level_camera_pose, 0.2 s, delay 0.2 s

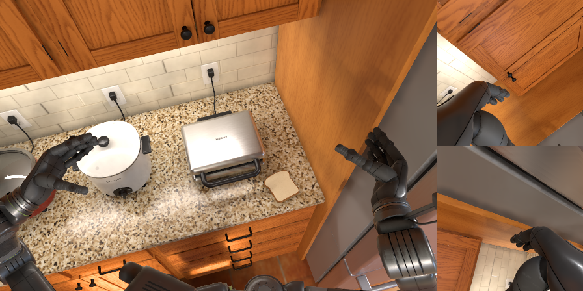R 228 586 350, -53 -3 85, 77 38 50, 96, tips 15 -12 123, 21 106 124, 4 106 125, -13 107 122, -28 104 102. L -326 590 331, 100 -8 5, 6 11 -99, 96, tips 15 12 123, 21 -106 124, 4 -106 125, -13 -107 122, -28 -104 102. Camera 1232, -7 85 52, 100 9 0
R557646338447497585577538550096t500500500i500500500m500500500r500500500l500500500 L419648333600492505506511401096t500500500i500500500m500500500r500500500l500500500

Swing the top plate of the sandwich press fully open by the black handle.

R554648341446501584579535550096t500506502i500497501m500498500r500497500l500498501 L419647332
